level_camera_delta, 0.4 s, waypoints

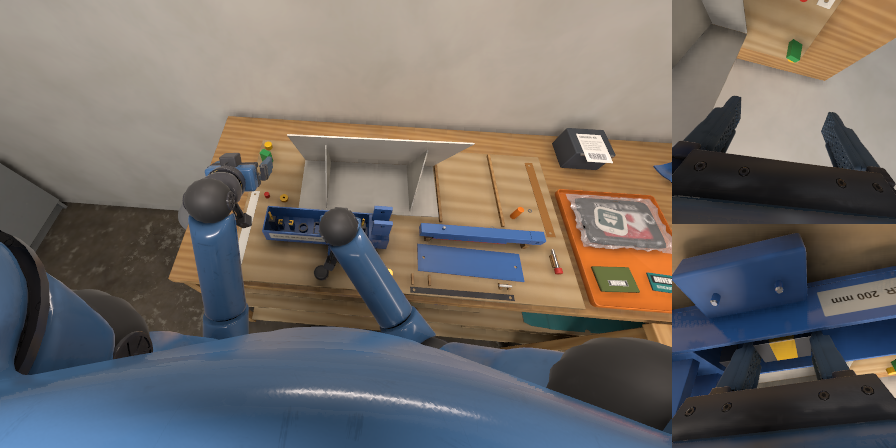R 13 691 351, 4 89 45, -100 0 9, 55. L -210 528 435, 0 57 82, -100 2 -1, 94. Base. Camera 1551, 0 89 46, 100 0 0

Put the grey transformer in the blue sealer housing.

R500501500500500500515 L500500500 B500500500
